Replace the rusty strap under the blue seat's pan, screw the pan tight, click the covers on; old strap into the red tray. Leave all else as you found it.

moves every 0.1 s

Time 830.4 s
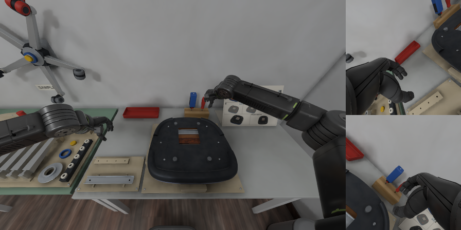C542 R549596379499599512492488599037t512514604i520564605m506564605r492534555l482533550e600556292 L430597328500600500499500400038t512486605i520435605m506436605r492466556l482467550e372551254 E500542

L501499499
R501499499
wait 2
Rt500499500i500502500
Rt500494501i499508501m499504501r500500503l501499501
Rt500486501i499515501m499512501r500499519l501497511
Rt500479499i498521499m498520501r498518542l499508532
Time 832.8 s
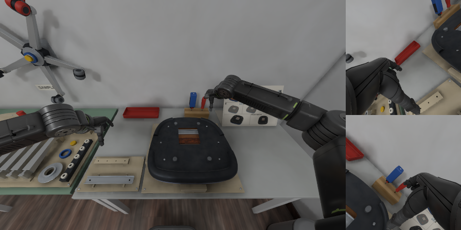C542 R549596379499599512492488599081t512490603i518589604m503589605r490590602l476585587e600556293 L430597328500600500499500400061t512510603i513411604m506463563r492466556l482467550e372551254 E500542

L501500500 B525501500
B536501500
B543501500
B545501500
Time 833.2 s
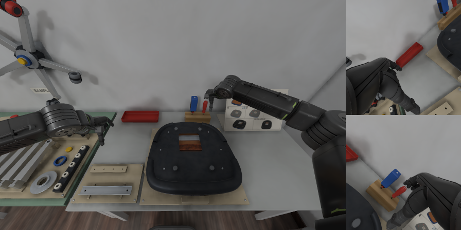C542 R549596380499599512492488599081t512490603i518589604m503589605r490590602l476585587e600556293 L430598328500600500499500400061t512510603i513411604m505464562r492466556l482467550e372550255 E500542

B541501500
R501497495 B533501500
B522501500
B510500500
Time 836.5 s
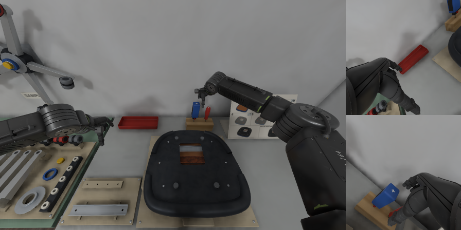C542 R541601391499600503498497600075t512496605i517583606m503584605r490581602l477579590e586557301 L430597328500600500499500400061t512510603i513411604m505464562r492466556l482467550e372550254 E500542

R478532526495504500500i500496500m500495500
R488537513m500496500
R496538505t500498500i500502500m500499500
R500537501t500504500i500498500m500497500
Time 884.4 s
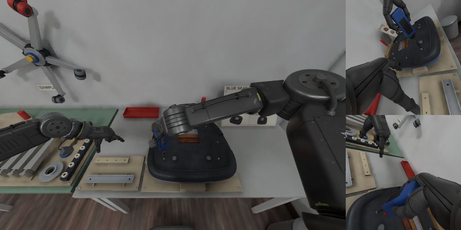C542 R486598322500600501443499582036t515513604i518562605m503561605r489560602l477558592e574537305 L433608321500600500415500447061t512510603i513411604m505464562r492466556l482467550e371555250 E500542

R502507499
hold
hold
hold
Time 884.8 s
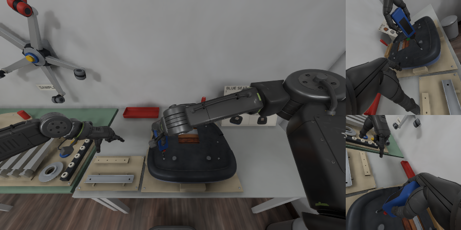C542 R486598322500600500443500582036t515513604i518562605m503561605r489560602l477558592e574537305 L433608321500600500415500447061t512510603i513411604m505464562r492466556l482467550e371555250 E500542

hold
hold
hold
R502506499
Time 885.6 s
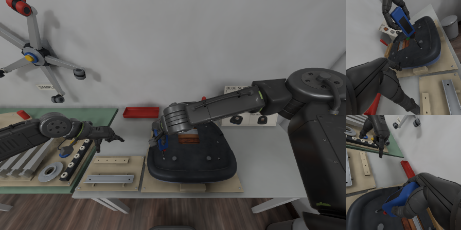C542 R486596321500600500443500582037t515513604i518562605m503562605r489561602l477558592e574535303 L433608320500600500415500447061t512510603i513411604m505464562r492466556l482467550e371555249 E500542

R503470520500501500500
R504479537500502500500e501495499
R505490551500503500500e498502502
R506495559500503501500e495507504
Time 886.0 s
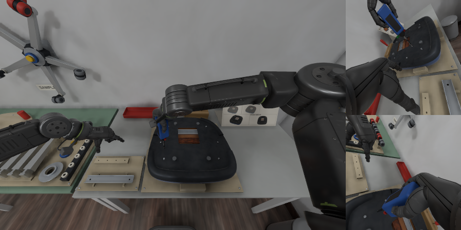C542 R487588332500600499444501583037t515513604i518562605m503562605r489561602l477558592e575533303 L433608320500600500415500447061t512510603i513411604m505464562r492466556l482467550e371555249 E500542

R506498560500503501500e491508505
R506498560501504501500
R506497559
R506497559501504500500
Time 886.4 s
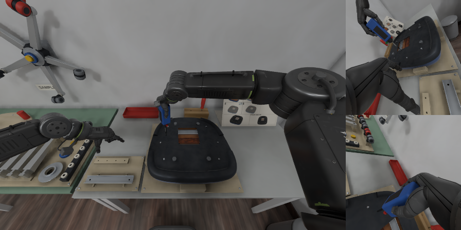C542 R489588353500600499448501585037t515513604i518562605m503562605r489561602l477558592e572536304 L433608320500600500415500447061t512510603i513411604m505464562r492466556l482467550e371555248 E500542

R506498559501504500500
R506499557501504501500
R505504546e475513507
R504509532
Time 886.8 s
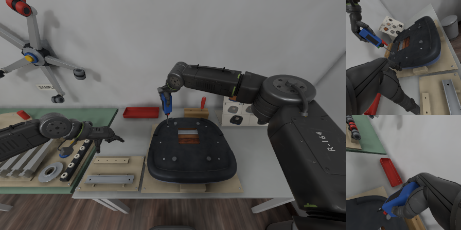C542 R491588372499600498451501587037t515513604i518562605m503562605r489561602l477558592e563541307 L433609320500600500415500447061t512510603i513411604m505464562r492466556l482467550e371555248 E500542

R503508517502501500500
hold
hold
hold
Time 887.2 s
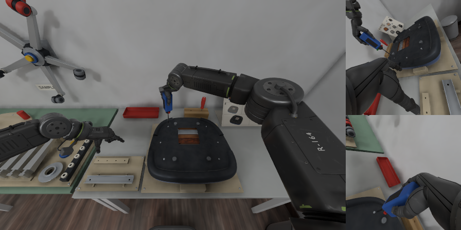C542 R491591377499600499452500588037t515513604i518562605m503562605r489561602l477558592e561543308 L433608320500600500415500447061t512510603i513411604m505464562r492466556l482467550e371555248 E500542

hold
hold
hold
hold
hold
hold
hold
hold
hold
hold
hold
hold
hold
hold
hold
Rm500493498
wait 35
Rt501524495i499488498m500492497
hold
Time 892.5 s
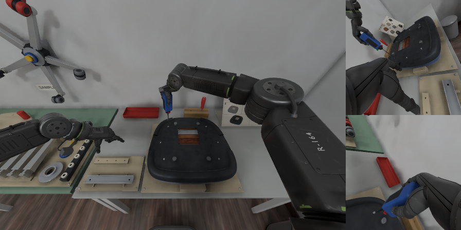C542 R491591377499600500452500588037t515513604i518562605m503562605r489561602l477558592e561543308 L433609320500600500415500447061t512510603i513411604m505464562r492466556l482467550e371555248 E500542

hold
hold
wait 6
Rt499523494i500487497
hold
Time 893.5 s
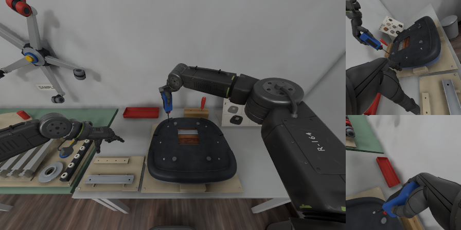C542 R491591377499600500452500588036t516513605i517563605m503562605r489561602l477558592e561543308 L433609320500600500415500447061t512510603i513411604m505464562r492466556l482467550e371555248 E500542

hold
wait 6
Rt498523495
hold
hold
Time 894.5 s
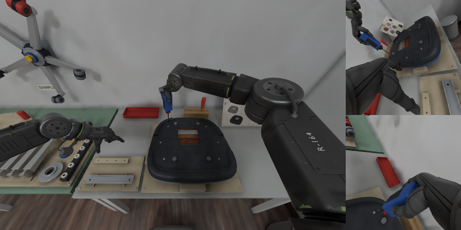C542 R491591377499600500452500588036t515513605i517562605m503561605r489561602l477558592e561543308 L433609320500600500415500447061t512510603i513411604m505464562r492466556l482467550e371555248 E500542

hold
hold
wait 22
Rt500524494i500488498m501493498
hold
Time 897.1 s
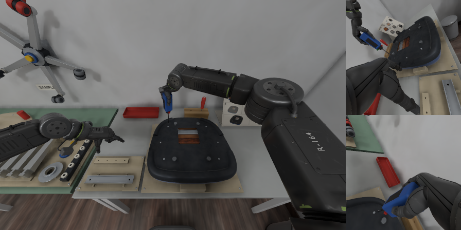C542 R491591377499600500452500588037t514513605i517562605m503561605r489561602l477558592e561543308 L433609320500600500415500447061t512510603i513411604m505464562r492466556l482467550e371555248 E500542

hold
hold
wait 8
R499506497
R498514496
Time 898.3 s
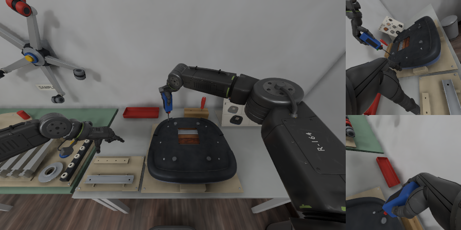C542 R491591377499600500452500588037t515513605i517562606m503562605r489561602l477558592e561543308 L433609320500600500415500447061t512510603i513411604m505464562r492466556l482467550e371555248 E500542

R498517496
R499516496
R500512497
R500510498
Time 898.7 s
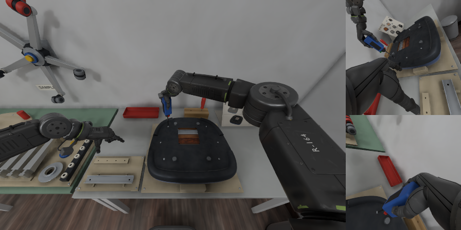C542 R490597376499600500452500588037t515513605i517562606m503562605r489561602l477558592e561546308 L433609320500600500415500447061t512510603i513411604m505464562r492466556l482467550e371555248 E500542

R501509498
R501508498t501524494i500488497
R502507499
R502507501
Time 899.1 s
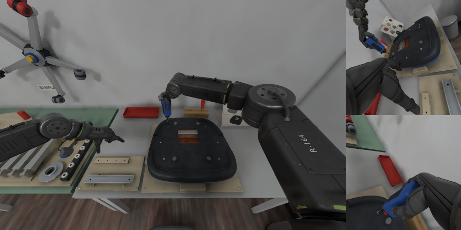C542 R490599377499600500452499588036t516513604i517563605m503561605r489560602l477558592e560548309 L433609320500600500415500447061t512510603i513411604m505464562r492466556l482467550e371555249 E500542

R501507501499498500500
R500506499499496500500
R501506497499494500500
R503506496500492499500
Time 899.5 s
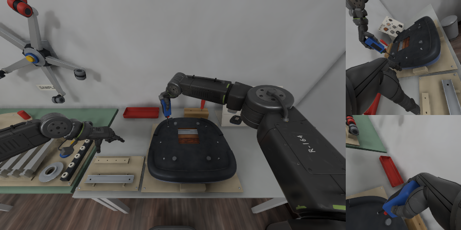C542 R490599377499600500449499586036t517513604i517563605m503561605r489560602l477558592e560548309 L433609321500600500415500447061t512510603i513411604m505464562r492466556l482467550e371555250 E500542

R504506497500491499500
R504507499500492500500t498523495r500498500
R503507500499494500500
R501507500
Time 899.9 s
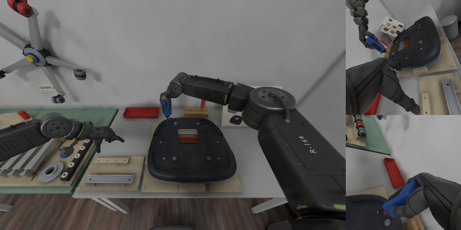C542 R490599377499600500441499581036t516513604i517563605m503561605r489560602l477558592e562550309 L433609321500600500415500447061t512510603i513411604m505464562r492466556l482467550e371555250 E500542

hold
hold
hold
Rt497523495m500494499
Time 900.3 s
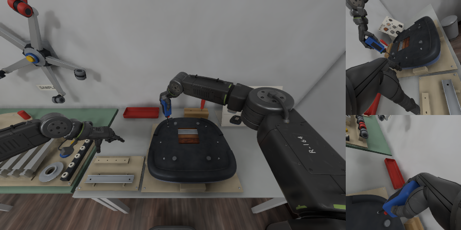C542 R490599377499600500440499580036t516513604i517562605m503561605r489560602l477558592e561550310 L433609321500600500415500447061t512510603i513411604m505464562r492466556l482467550e371555250 E500542

hold
hold
hold
Rt499524495r501497499
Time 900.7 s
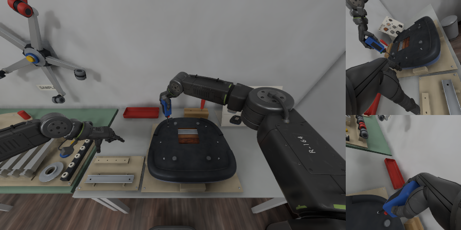C542 R490599377499600500440499580036t516513604i517562605m503561605r489560602l477558592e561550310 L433609321500600500415500447061t512510603i513411604m505464562r492466556l482467550e371555250 E500542

hold
R502508500
hold
R502507500
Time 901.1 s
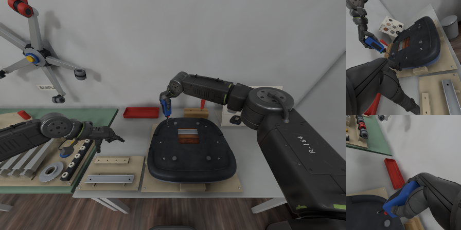C542 R490598377499600500440499580036t516513604i517562605m503561605r490560602l477558592e561550310 L433609321500600500415500447061t512510603i513411604m505464562r492466556l482467550e371555250 E500542

hold
hold
hold
hold
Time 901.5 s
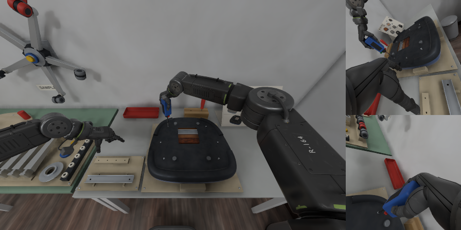C542 R490598377499600500440500580036t516513604i517562605m503561605r490560602l477558592e561550309 L433609321500600500415500447061t512510603i513411604m505464562r492466556l482467550e371555250 E500542

hold
hold
hold
hold
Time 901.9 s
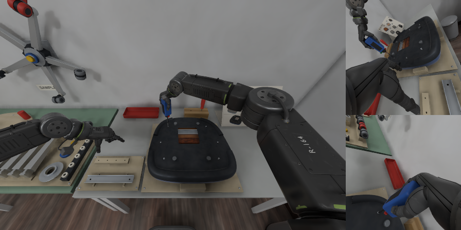C542 R490598377499600500440499580036t516513604i517562605m503561605r490560602l477558592e561550309 L433609321500600500415500447061t512510603i513411604m505464562r492466556l482467550e371555250 E500542

R503506499
hold
hold
hold
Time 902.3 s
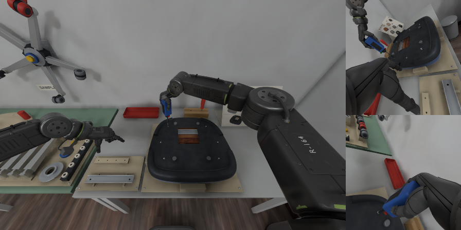C542 R490598377499600500440499580036t516513604i517562605m503561605r490560602l477558592e561549309 L433609321500600500415500447061t512510603i513411604m505464562r492466556l482467550e371555250 E500542

R502505499
R502498499
R502489500e499492499
R506477500e501486499
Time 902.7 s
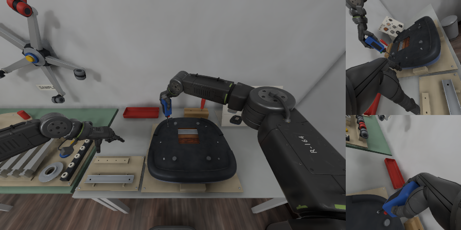C542 R490598376499600499440500580037t516513605i517563605m503562605r490560602l477558592e561549309 L433609320500600500415500447061t512510603i513411604m505464562r492466556l482467550e371555249 E500542

R513466499500501500500
R531470497500502500500
R548481497500503501500
R561491499500503501500
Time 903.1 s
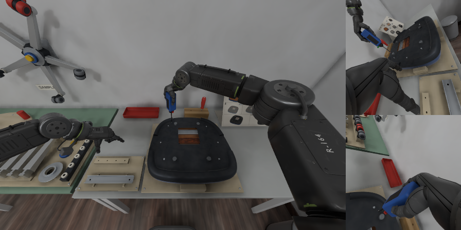C542 R499589376499600499442500581037t515513605i517563605m503562605r490561602l477558592e569544307 L433608320500600500415500447061t512510603i513411604m505464562r492466556l482467550e371555248 E500542

R567496500499503501500e546500486
R568498500499503500500e544501484
R568498500499504500500e541502483
R567498499499504500500e538503482
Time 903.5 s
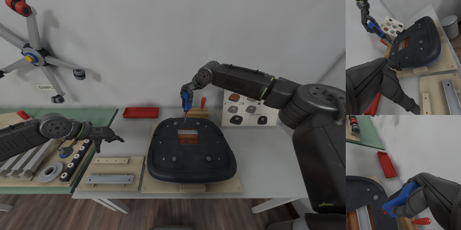C542 R520588376498600499445500583037t515513605i517563605m503562605r490561602l477558592e584544301 L433608320500600500415500447061t512510603i513411604m505464562r492466556l482467550e371555248 E500542

R567498499499504500500
R567498499499503500500
R565499500499503500500
R553504499499503500500
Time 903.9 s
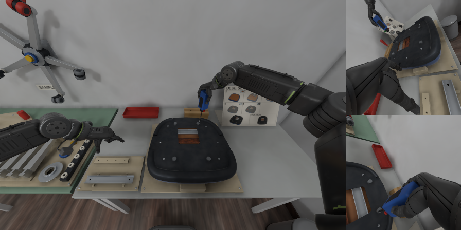C542 R543588377498600498448500586037t515513605i517563605m503562605r490561602l477558592e596546294 L433608320500600500415500447061t512510603i513411604m505464562r492466556l482467550e371555248 E500542

R539509499
R521508499
R509504499500501500500
hold
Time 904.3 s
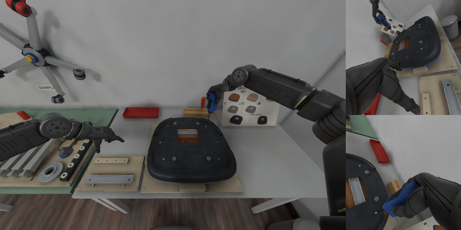C542 R553591377497600497450501587037t515513605i517563605m503562605r490561602l477558592e600548291 L433608320500600500415500447061t512510603i513411604m505464562r492466556l482467550e370555248 E500542

hold
R500498498
Rt501524495m500493498
hold
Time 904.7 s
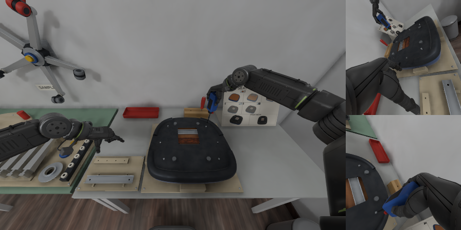C542 R553591376497600498450501587037t515513605i517563605m503562605r490561602l477558592e601548291 L433608320500600500415500447061t512510603i513411604m505464562r492466556l482467550e371555248 E500542

hold
hold
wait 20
Rt499523494r500497500
hold
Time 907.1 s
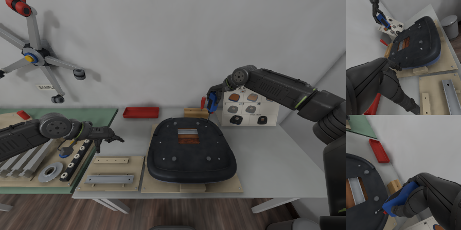C542 R553591376497600498450501587036t516513605i517563605m503562605r490561602l477558592e601548291 L433608320500600500415500447061t512510603i513411604m505464562r492466556l482467550e371555248 E500542

hold
hold
Rr500496499
hold
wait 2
